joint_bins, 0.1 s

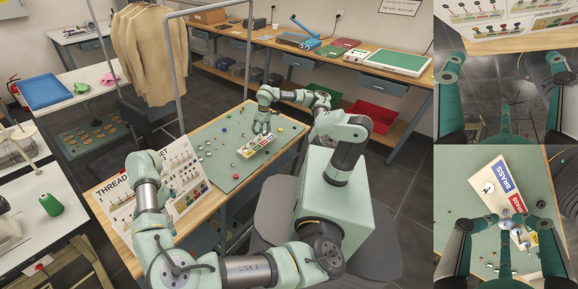R joints 106 90 -95 118 -128 124 70, 326 -481 891, 0 0 -100, -9 100 0, 27, tips 0 -22 146, 19 10 146, -19 10 146. L joints 114 37 -96 90 -113 121 -79, 516 213 1006, 0 0 -100, 0 -100 0, 142, tips 0 82 147, 71 -41 147, -71 -41 147. Torso joints 249. Base. Camera 181 517 1664, 29 -70 -66, -93 -36 -3

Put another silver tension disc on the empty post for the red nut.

126 128 127 129 129 123 131 21 128 128 128 128 128 128 129 128 128 128 128 128 128 128 128 128 255 128 128 128 128 128 128 128 128 128 128 128 128 128
